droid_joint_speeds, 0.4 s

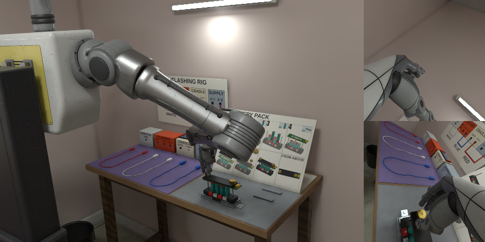R joints 12 63 -47 122 39 -44 14, 481 -276 108, 0 -3 -100, 71 70 -2, 27, tips 15 29 135, 25 73 136, 7 72 135, -11 43 71. L joints -4 46 2 141 -28 -38 145, 514 350 608, 81 -56 17, -47 -80 -36, 104, tips 9 10 133, 25 -112 135, 7 -113 135, -11 -113 131. Torso joints 890. Base. Camera -581 -919 662, 79 56 -27, 56 -82 -6

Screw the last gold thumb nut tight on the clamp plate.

[0.91, 0.14, -0.56, -0.43, 2.20, -0.25, -2.79, 0.74, 0.000, 0.000, 0.000, 0.000, 0.000, 0.000, 0.000, 0.000, 0.000, 0.000, 0.000, 0.000, 0.00, 0.00, 0.00, 0.01, 0.00, 0.00, 0.00, 0.00, 0.000, 0.000, 0.000, 0.000, 0.000, 0.000, 0.000, 0.000, 0.000, 0.000, 0.000, 0.000, 0.000, 0.000, 0.000, -0.002]
